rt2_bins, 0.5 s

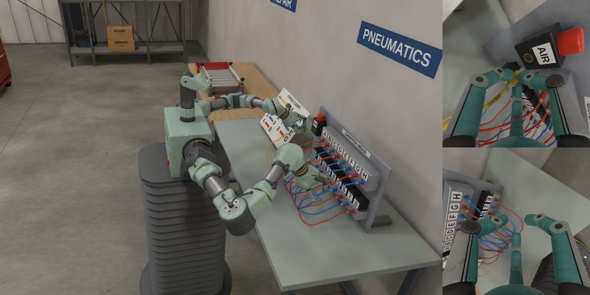R 451 -431 328, 61 0 -79, -79 0 -61, 32, tips 0 -24 146, 21 12 147, -20 12 147. L 678 166 263, 79 0 -61, 61 0 79, 9, tips 0 10 142, 13 -5 144, -13 -5 144. Base. Camera -150 -1290 1112, 21 83 -52, 97 -23 4

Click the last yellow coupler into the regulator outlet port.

0 128 128 128 128 128 128 199 128 128 128 128 128 128 128 128 128 136 127 126 129 128 128 255 128 128 128 128 128 128 128 128 128 128 128 128
